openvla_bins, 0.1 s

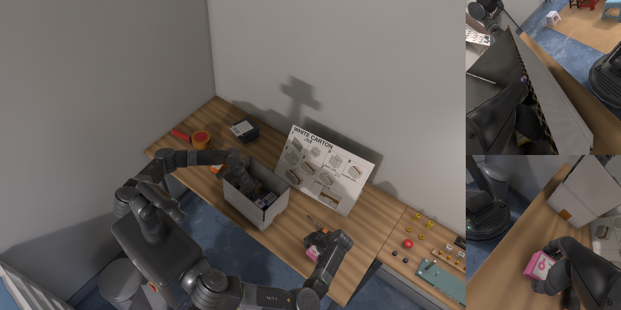R 362 430 1491, 13 69 71, -69 -45 56, 53, tips 16 11 125, 21 79 126, 4 79 125, -13 77 122, -28 75 109. L 48 190 1634, -7 54 84, -69 -63 35, 66, tips 15 -6 125, 21 -87 126, 4 -87 125, -12 -88 122, -27 -88 110. Base. Camera 2273, -3 -62 -78

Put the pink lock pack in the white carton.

128 128 128 128 128 128 95 128 130 128 128 127 128 128 127 128 128 127 128 128 127 128 128 128 128 128 128 128 176 128 128 128 128 128 128 128 128 128 128 128 128 128 128 128 128 128 128
